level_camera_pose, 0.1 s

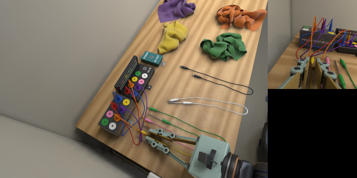R -8 586 107, -80 41 44, 48 0 88, 17. Base. Camera 615, -13 87 48, 99 14 0
R498646277420541544548500588017 B500500500

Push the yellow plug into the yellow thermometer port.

R495647279420541544548500588017
